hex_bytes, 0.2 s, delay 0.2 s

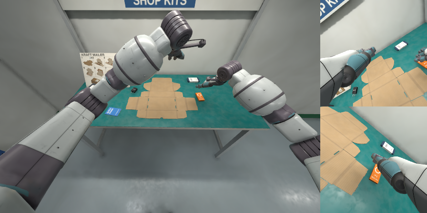R 335 526 566, 4 98 -21, -5 22 98, 34, tips 73 128 91, 38 175 123, 6 189 126. L 75 318 544, 0 100 0, 0 0 -100, 35, tips 72 -128 92, 37 -177 120, 6 -189 126. Base. Head 0 48. Camera 1450, 0 74 67, 100 0 0

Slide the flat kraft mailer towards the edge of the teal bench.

91D8417AE84B7EB7A2B928008008007FB82C7D8800800800800800800800800800B3B800800800800800800800800800800800800800800
